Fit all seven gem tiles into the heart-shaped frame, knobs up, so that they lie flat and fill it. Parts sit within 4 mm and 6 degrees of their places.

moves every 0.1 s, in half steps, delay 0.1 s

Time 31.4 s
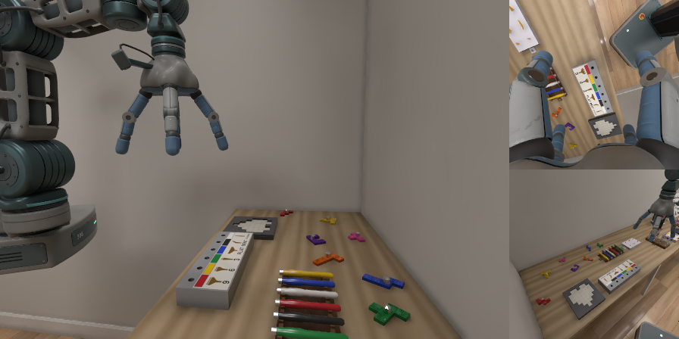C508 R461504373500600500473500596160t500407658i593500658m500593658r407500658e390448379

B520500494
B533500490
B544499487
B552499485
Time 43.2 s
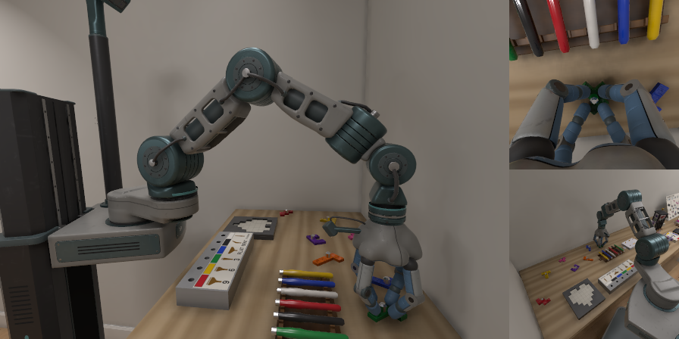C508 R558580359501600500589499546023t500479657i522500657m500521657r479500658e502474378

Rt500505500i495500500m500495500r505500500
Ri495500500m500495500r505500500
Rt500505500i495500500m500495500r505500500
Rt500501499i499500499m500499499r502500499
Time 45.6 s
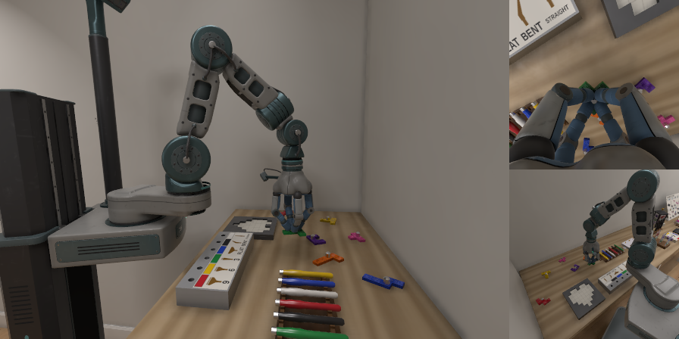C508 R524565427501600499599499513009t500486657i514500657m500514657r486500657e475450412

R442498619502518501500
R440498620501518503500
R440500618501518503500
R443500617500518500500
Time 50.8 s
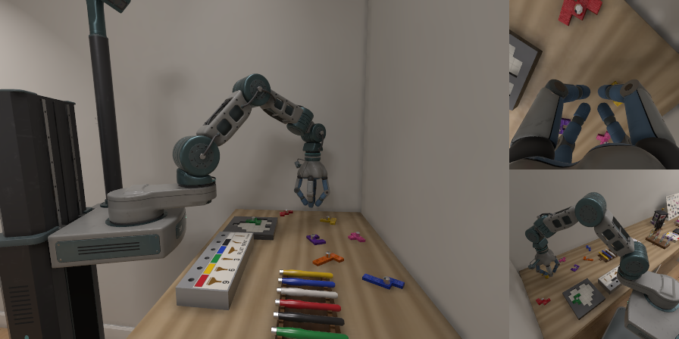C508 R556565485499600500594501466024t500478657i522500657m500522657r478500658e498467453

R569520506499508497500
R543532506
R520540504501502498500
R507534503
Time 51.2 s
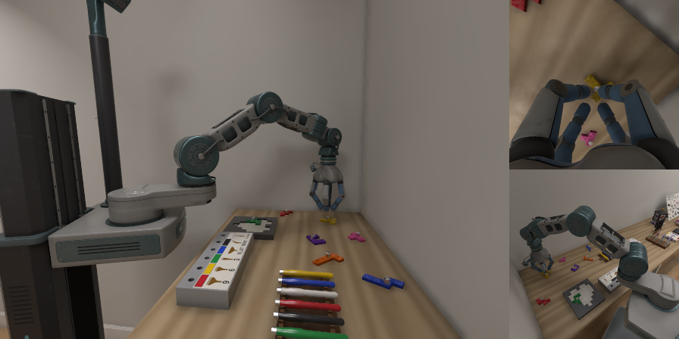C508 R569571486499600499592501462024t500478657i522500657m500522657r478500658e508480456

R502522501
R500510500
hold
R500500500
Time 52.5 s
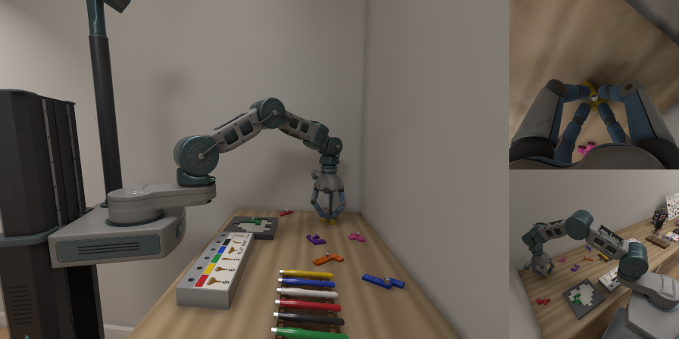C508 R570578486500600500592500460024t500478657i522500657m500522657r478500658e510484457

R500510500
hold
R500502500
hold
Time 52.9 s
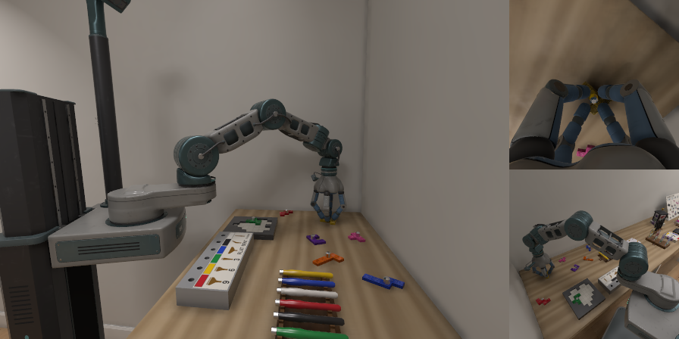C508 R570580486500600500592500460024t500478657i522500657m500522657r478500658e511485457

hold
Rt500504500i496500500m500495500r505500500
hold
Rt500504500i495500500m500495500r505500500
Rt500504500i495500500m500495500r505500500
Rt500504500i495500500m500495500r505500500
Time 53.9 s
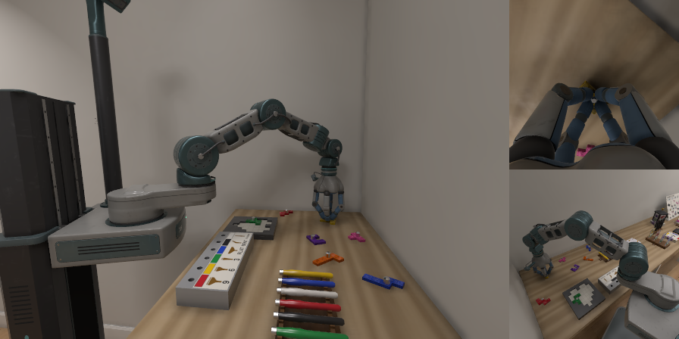C508 R570579486500600500592500460011t500484658i515500658m500514658r485500658e511485457

Rt500509495i485500492m500485491r515500491
R498486499i486500493
R498464499m500486492
R493444497500504500500
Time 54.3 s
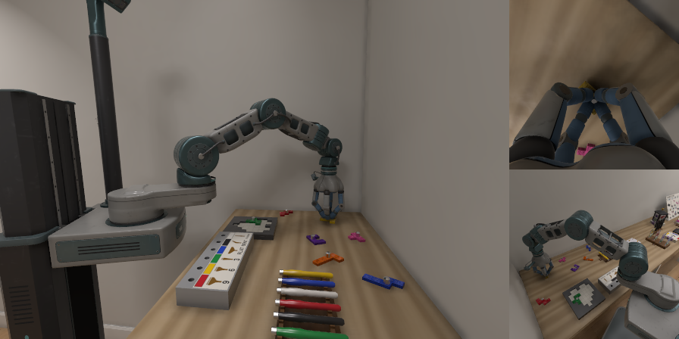C508 R569578486500600500592500460009t500485657i514500657m500513657r487500657e510484457

R483434495500508500500
R463444490500518500500
R437466484500534500500
R414486478500550500500
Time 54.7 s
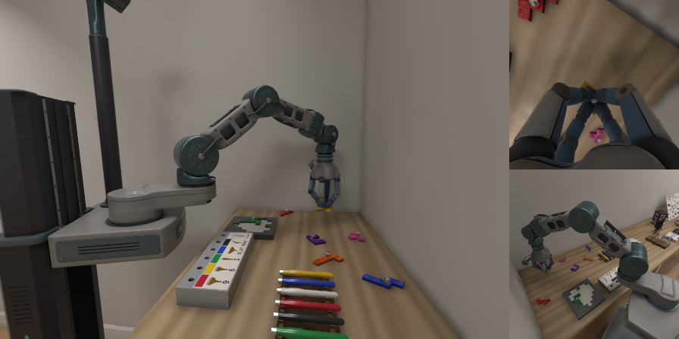C508 R564566485500600500587500451009t500485657i514500657m500513657r487500657e505475455

R400494474500558500500
R392498473499560502500
R388500471499562502500
R389502470499562502500
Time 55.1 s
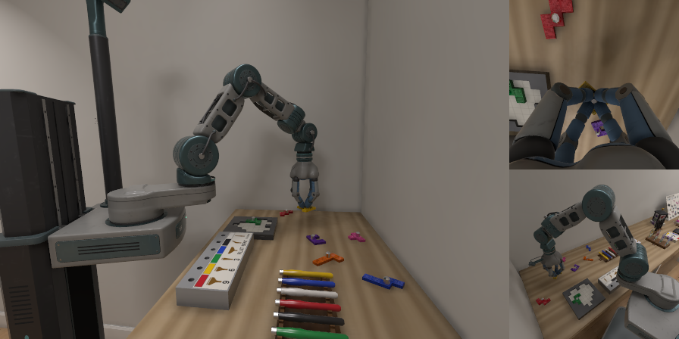C508 R543565479501600501560500420009t500485657i514500657m500513657r487500657e491461451

R391500470499562502500e430462474
R393500471498562504500
R397500471498562504500
R408506476499556502500
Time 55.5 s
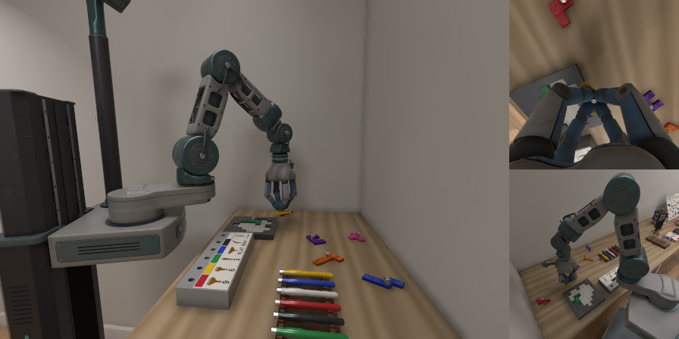C508 R520565473501600500517500402009t500485657i514500657m500513657r487500657e475452446

R427512482499548502500
R451522488499536502500
R473534493499520502500
R488536497499508502500
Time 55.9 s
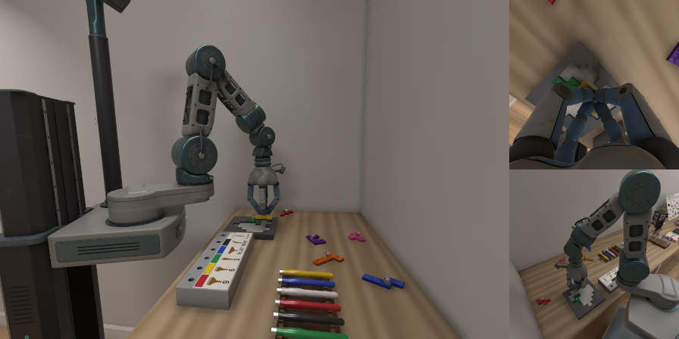C508 R506568470501600500486500401009t500485657i514500657m500513657r487500657e465449444

R498528499
R500516500
hold
hold
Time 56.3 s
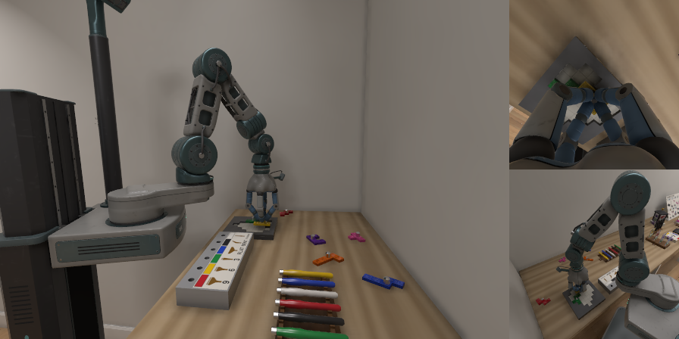C508 R505574469500600500484500401009t500485657i514500657m500513657r487500657e469450447

hold
R501502498500502500500
R501504498
R499506497500502500500
R498508499500502500500
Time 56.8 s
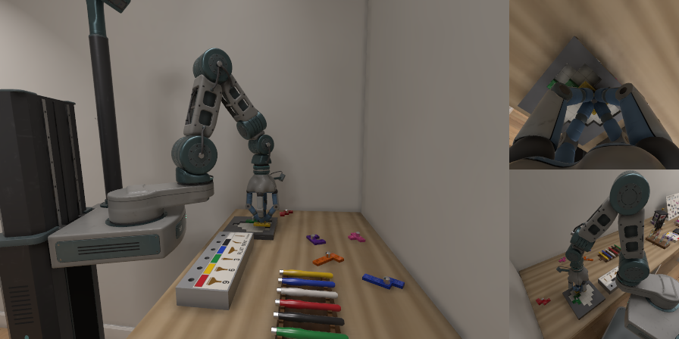C508 R505574469500600500483500401009t500485657i514500657m500513657r487500657e469450447

R500508500
R500508500
R500508500
R498510499i486499492r514499493
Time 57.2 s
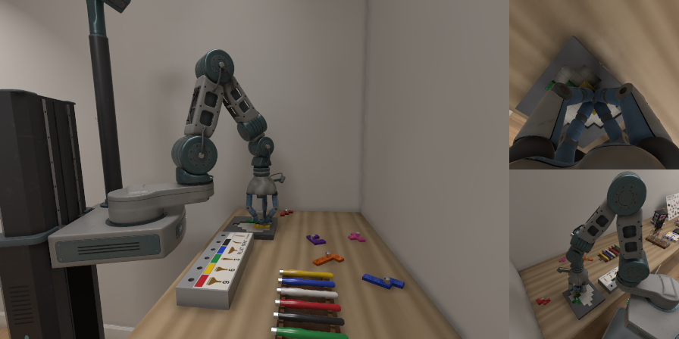C508 R505576469500600500482500402009t500485657i514500657m500513657r487500657e471451448

R500508500
hold
R500500500i486499493r514499492
Ri486499493r514499492
Ri486499493r514499492
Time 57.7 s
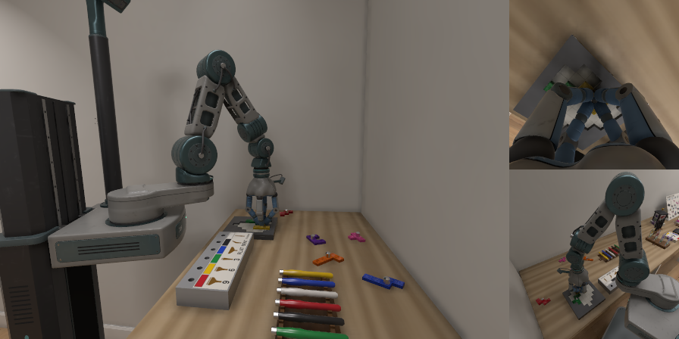C508 R505577469500600500482500402009t500485657i514500657m500514657r486500657e472451449

Ri486499493r514499493
Ri486499493r514499493
Ri486499492r514499492
Rt500505498i491499496m500492496r509499496
R500500500t500501499i499500499m500499499r502500499
R500498500t500498500i502500500m500502500r498500500
Rt500496500i504500500m500503500r496500500
Rt500494500i506500500m500507500r493500500
R500498500
R500488500t500497501
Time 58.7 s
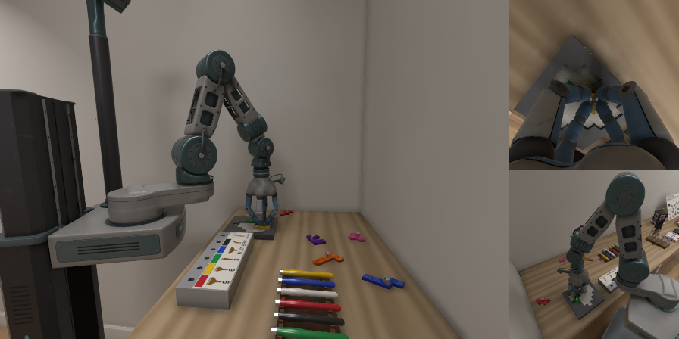C508 R505577469500600500482500402020t500480657i519500657m500519657r481500658e472451449

R500468500
R503454497i501500500
R516450489500496500500
R534458477500492500500
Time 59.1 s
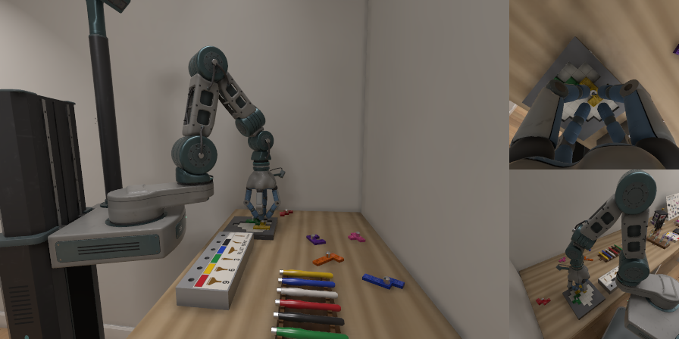C508 R506569469500600500483500401025t500478658i522500657m500522657r478500658e467449446

R559476460500484500500
R579492447500476500500
R595500436499472502500
R602500431500470500500
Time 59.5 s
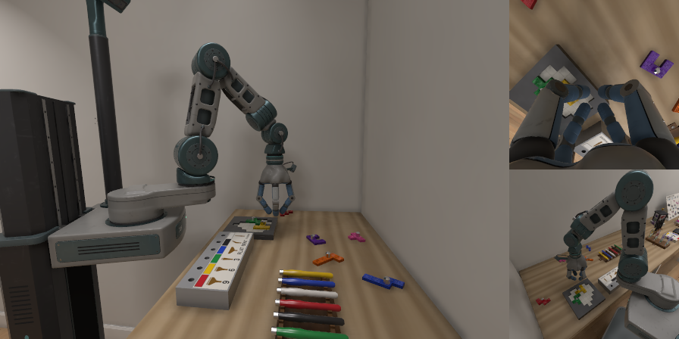C508 R519565460500600500496500400025t500478658i522500657m500522657r478500658e470449440

R600500430500468500500
R590504437500470500500
R573514451501474498500
R552526466499480497500
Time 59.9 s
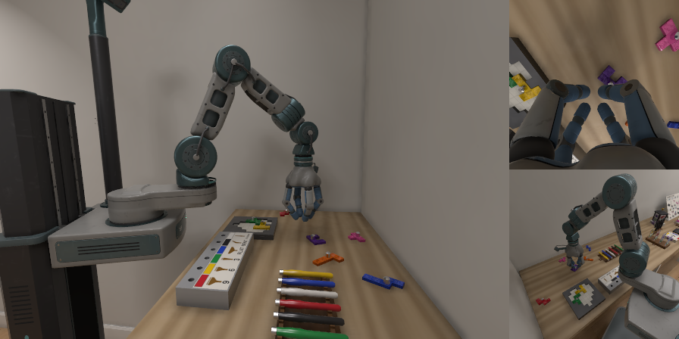C508 R539566446499600500518500402025t500478658i522500657m500522657r478500658e485454433

R528538481499488497500
R512540492
R503532497
R501518498
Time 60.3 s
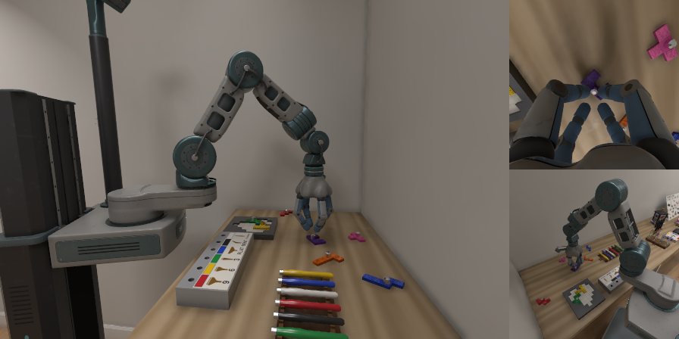C508 R545573442500600500526500403025t500478658i522500657m500522657r478500658e493458432

hold
R499502502
hold
hold
R500502500
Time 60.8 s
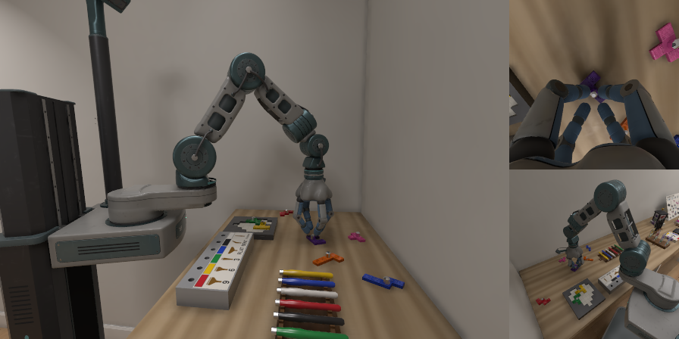C508 R545575442500600500526500403025t500478658i522500657m500522657r478500658e495459432

R498506499500498500500
R498510499
R497510501
R499510502
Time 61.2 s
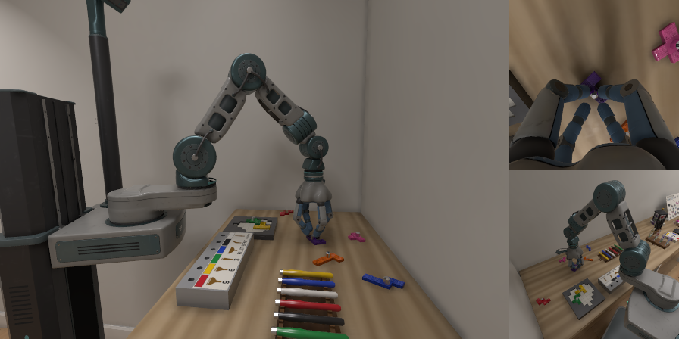C508 R545576442500600500527500404025t500478658i522500657m500522657r478500658e495459432

R500510500
R500512500
R500512500
R500510500
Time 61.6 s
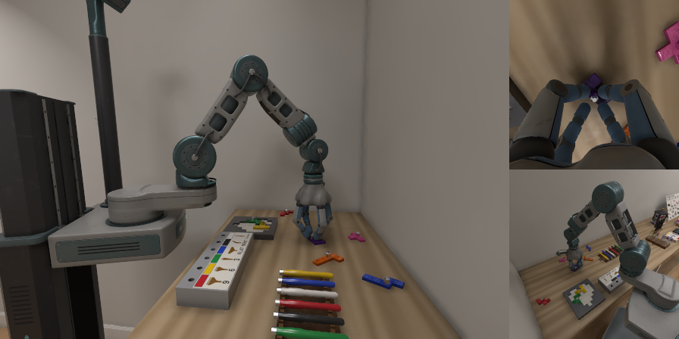C508 R545579442500600500526500404025t500478658i522500657m500522657r478500658e497460432

hold
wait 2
Rt500505500i496500500m500495500r505500500
hold
Rt500506500i496500500m500495500r505500500
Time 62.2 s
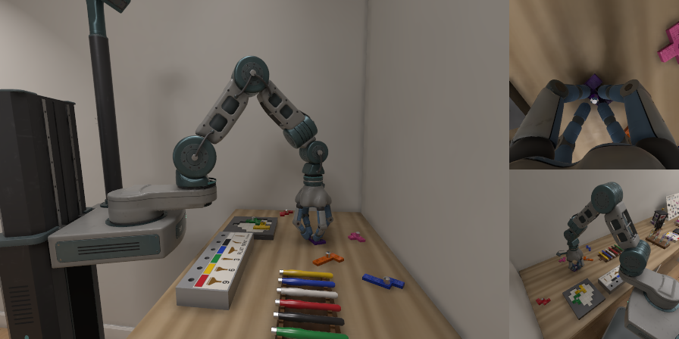C508 R545580442500600500527500404023t500479658i521500657m500521657r479500658e497461433

Rt500506500i495500500m500495500r506500500
Rt500506500m500495500r506500500
Rt500501500i495500500m500498500r506500500
Rt500502499i499500500m500498499r503500499
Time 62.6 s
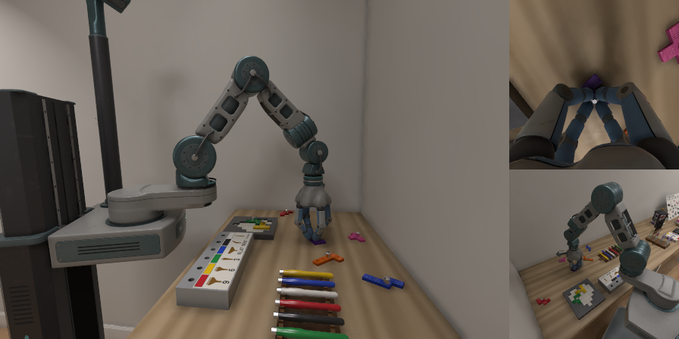C508 R545580442500600500527500404011t500486658i516500657m500516658r485500658e497461433

Rt500506496i493500496m500492495r508500495
Rt500510495i488500493m500486493r513500492
Rt500512494i485500491m500483491r516500490
R500490500i486500492r516500491
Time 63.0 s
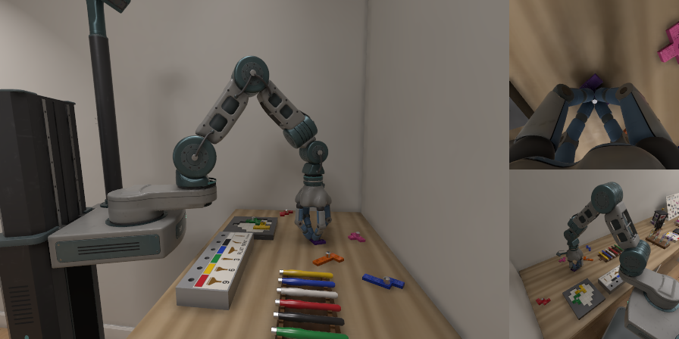C508 R545580442500600500527500404009t500487657i515500657m500515657r486500658e497461433

R500468500t500510495
R496446500m500484492r515500492
R484436506500502500500
R468442514500506500500
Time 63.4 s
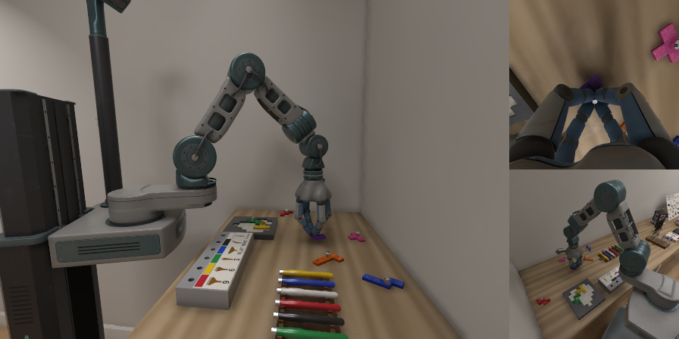C508 R544573442500600500527500404008t500487657i514500657m500515657r487500657e493458432

R444464528500512500500
R422484538499518502500
R407494545499524502500
R399498548499526502500
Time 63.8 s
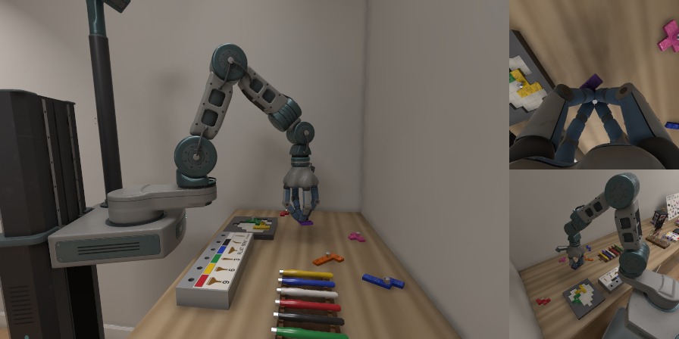C508 R533565448501600500518500402008t500487657i514500657m500515657r487500657e481452433

R396500549500526500500
R407500545502522501500
R435500531501516503500e458494501
R460500517499510502500
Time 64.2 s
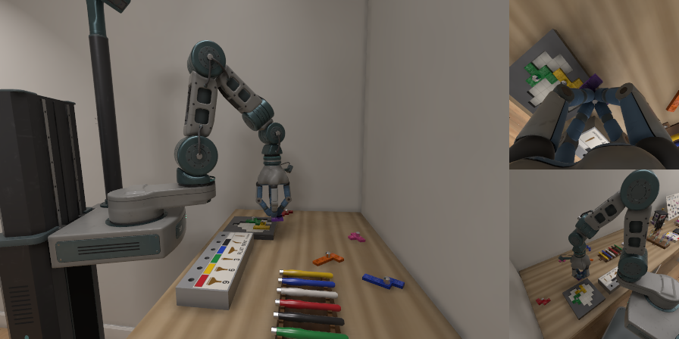C508 R512565458501600500500500400008t500487657i514500657m500515657r487500657e465448437

R472500514499508502500
R469500517501508503500e489498491
R471500516502508501500e503498468
R468502513500508500500e513500455
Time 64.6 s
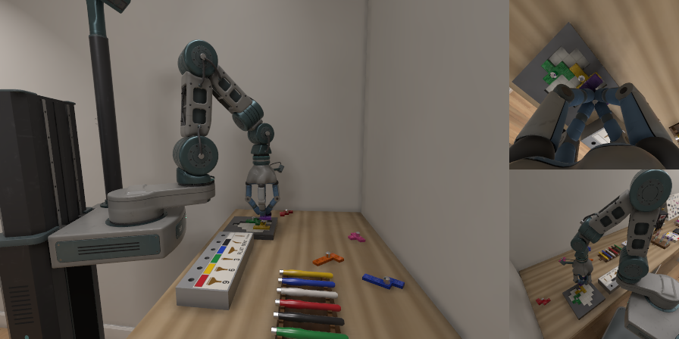C508 R504565462500600500493500400008t500487657i514500657m500515657r487500657e461448437

R460506517500512500500e512500462
R454512521501512503500e511502479
R467524516501508503500e520504500
R484532506500504500500e525506513
